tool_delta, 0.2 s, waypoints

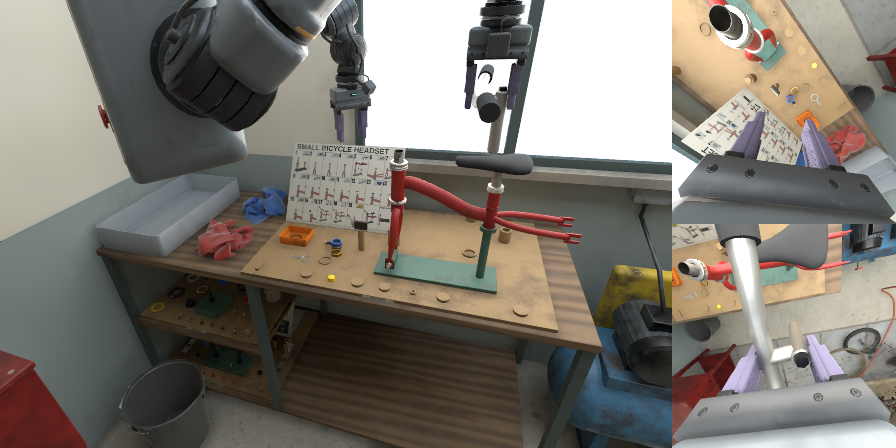R 274 159 695, 0 100 0, 95 0 -33, 61. L 26 289 970, 0 100 0, -95 0 -32, 53. Base. Camera 698, -3 50 86, 100 6 0

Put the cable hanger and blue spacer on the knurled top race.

R500500498500500500490 L477517544499500478500 B500500500
